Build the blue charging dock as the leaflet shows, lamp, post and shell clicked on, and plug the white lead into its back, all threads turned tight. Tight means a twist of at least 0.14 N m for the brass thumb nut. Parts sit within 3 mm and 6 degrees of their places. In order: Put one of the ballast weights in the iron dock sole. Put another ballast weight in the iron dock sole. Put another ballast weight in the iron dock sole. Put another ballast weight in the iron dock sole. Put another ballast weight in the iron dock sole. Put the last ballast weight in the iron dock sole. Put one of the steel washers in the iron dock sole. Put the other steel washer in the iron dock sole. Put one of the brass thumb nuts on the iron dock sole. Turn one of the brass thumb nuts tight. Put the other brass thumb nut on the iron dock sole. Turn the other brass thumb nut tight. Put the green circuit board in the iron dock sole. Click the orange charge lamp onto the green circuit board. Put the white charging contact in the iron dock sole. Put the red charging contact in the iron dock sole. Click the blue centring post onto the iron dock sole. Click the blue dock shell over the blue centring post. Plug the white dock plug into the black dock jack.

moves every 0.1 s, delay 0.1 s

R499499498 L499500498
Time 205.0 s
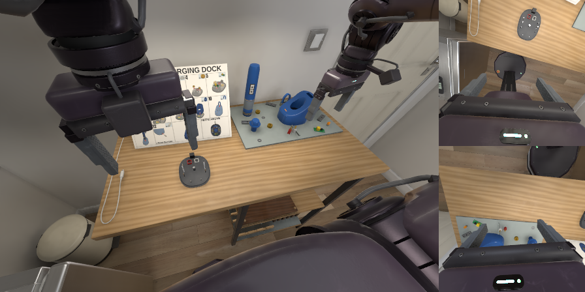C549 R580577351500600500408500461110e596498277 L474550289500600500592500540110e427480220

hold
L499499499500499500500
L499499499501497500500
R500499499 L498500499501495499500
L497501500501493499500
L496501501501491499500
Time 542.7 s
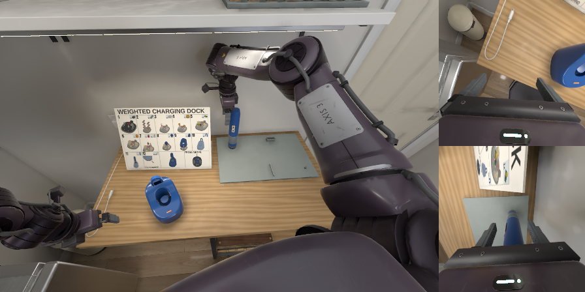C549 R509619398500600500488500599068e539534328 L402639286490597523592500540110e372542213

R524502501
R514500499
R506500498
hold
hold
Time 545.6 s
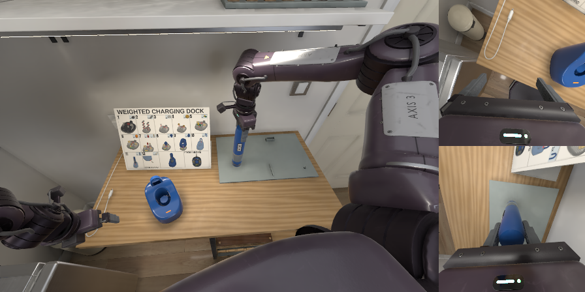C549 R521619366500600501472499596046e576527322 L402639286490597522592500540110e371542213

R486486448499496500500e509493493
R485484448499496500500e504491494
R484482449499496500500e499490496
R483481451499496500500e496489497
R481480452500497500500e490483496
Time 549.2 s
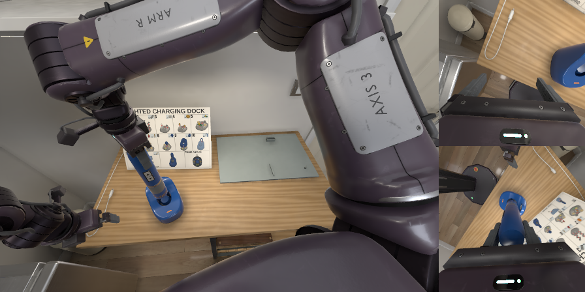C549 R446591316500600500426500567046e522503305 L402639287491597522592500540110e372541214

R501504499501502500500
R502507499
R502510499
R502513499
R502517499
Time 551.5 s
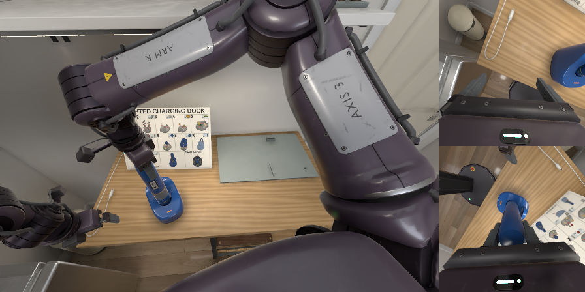C549 R446604316500600500427500569046e519509310 L402639287490597522592500540110e372541214

R502503499
R501504499
R501504499
R502504499
R502504499
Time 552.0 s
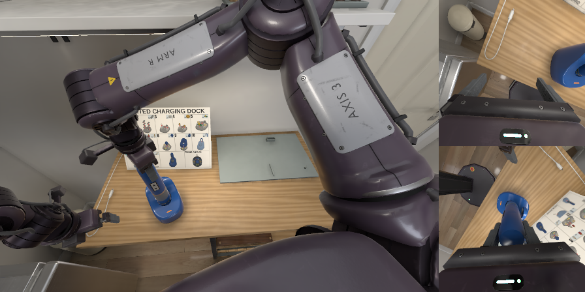C549 R446606316499600500427499569046e519510310 L402639287490597522592500540110e372541214

R502504499
R502503499
R501503499
R501502499
hold
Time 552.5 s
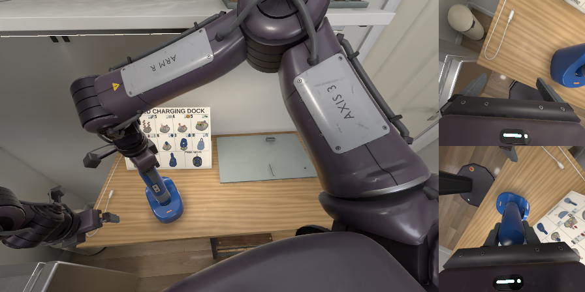C549 R446609316499600500428499569046e518512311 L402639287490597522592500540110e372541214

hold
R502500499500500500510
R502500499500500500508
hold
hold
hold
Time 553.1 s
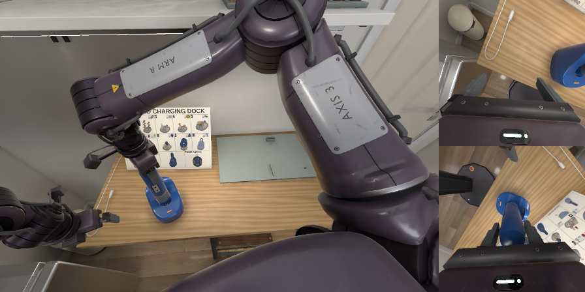C549 R446610316500600500428500569054e518512311 L402639287490597522592500540110e372541214

hold
R502488499
R502478499
R502474500
R502474499
R501474499
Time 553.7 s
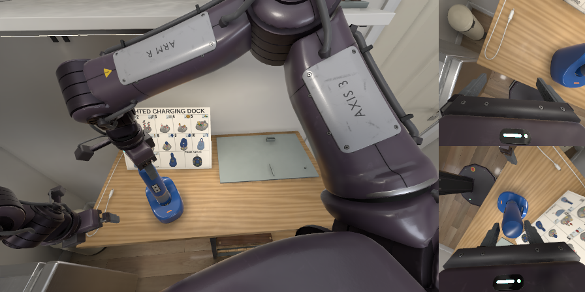C549 R446601316499600500428499569054e520509310 L402639287490597523592500540110e372541214

R502476498500500501466
R507480489503500504500
R512487480506500506460
R515508475508500508460
R515530474509501510460
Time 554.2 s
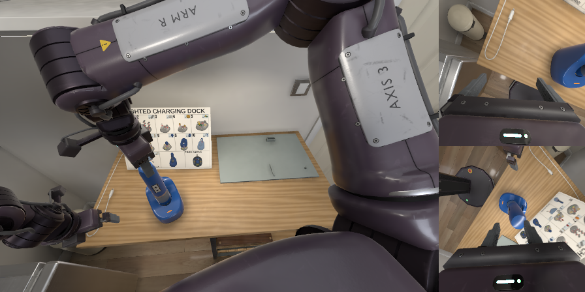C549 R449592311493599507428490569045e527502308 L402639287491597522592500540110e373541214

R511543477509501510463
R507547483508500508500
R506550487507500508500
R505550489507500508500
R504550491507499508500
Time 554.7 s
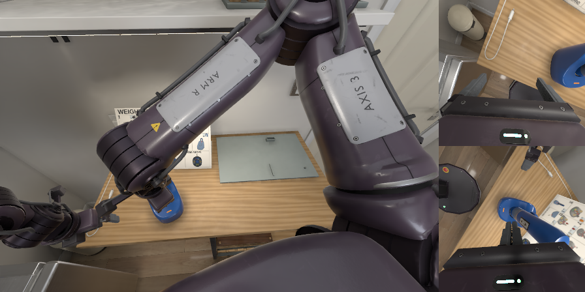C549 R453617301476595522432468566000e527510314 L402639287491597522592500540110e372541214

R503550493507498508500
R503551495507498507500
R501551497507499507500
R500551498506499508500e477546503
R499549499506499507500e490557510
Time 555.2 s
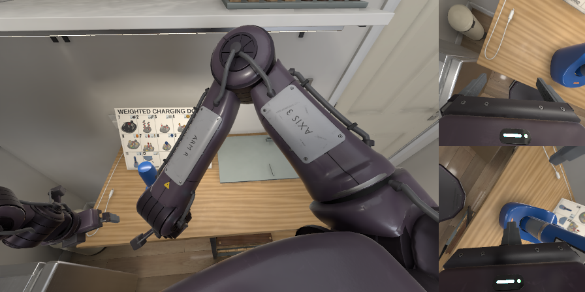C549 R454646298463587533436450559000e511527316 L402639287490597523592500540110e372541214

R500541499504499505500e502557514
R502531500503499503500e508544511
R503519501e506525506
R501512501e503512501
hold
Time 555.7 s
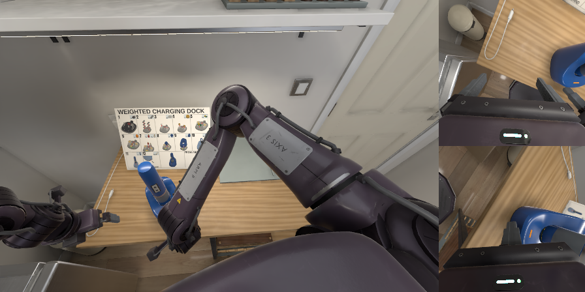C549 R453664297457582538439443555000e510552320 L402639287490597523592500540110e372541214

hold
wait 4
R500500500
hold
hold
L496502510500502500472e500503507
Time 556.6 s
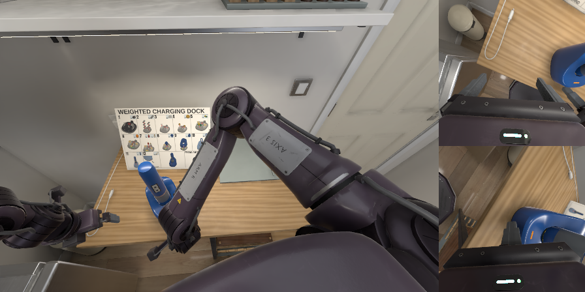C549 R453664298457582538439443555000e510553321 L402639287490597523592500540110e372542215

L490505521499505500460e500507515
L486508531499508500460e500511520
L483510538499510500460
L481512540498510499460
L481512541497509499460
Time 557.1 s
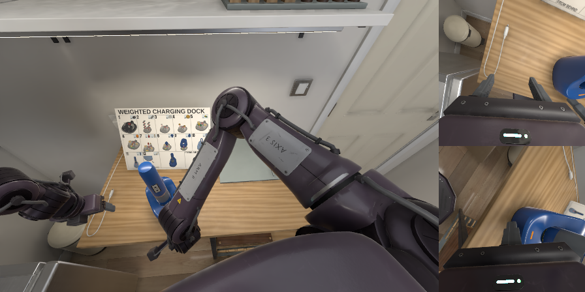C549 R453664298457582538439443555000e510553321 L395644302494597521596500527068e373545223

L480514539498509500465
L479515538498509500500e513505539
L479518536498507500500e517507542
L480521533499506500500
L486522523500504501500
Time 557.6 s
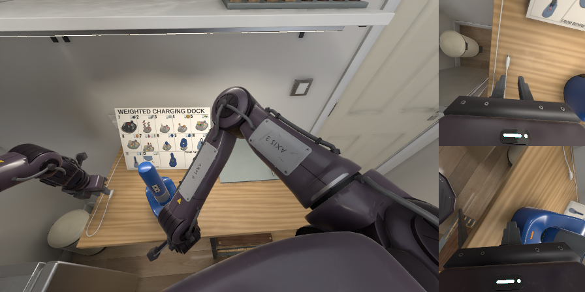C549 R453664297457582538439443555000e510553320 L383653324498599517599500511026e379547244

L492521512500502501500
L497515504
L500508500
hold
L501500499
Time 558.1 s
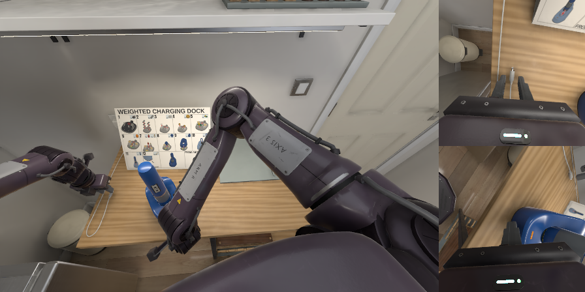C549 R453664297457582538439443555000e510553320 L379662329498599517600500508026e384554253

L501499499
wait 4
L502499500
hold
hold
hold
L501503499500501500500
L501507499
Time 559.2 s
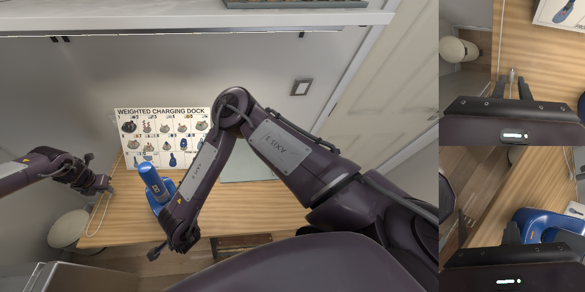C549 R453664297457582538439443555000e510553320 L379662329498599517600500508026e384554253

L502512499
L502514500
L501511500
L501506499
hold
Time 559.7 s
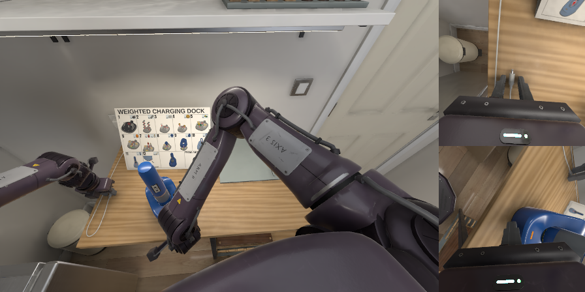C549 R453664297457582538439443555000e510553320 L379669329499599517600500508026e385558254

hold
L501499499501500500474
hold
L501499499
hold
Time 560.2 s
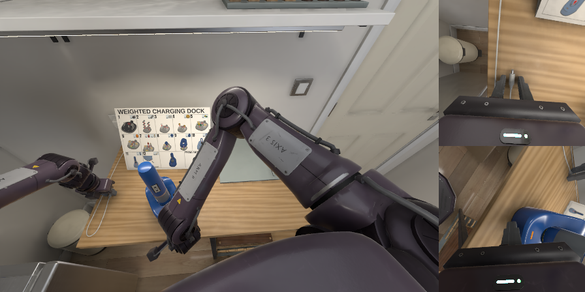C549 R453664297457582538439443555000e510553320 L379669329499598518600500508026e385558254

hold
hold
hold
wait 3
L501494499
L502489499500501500500
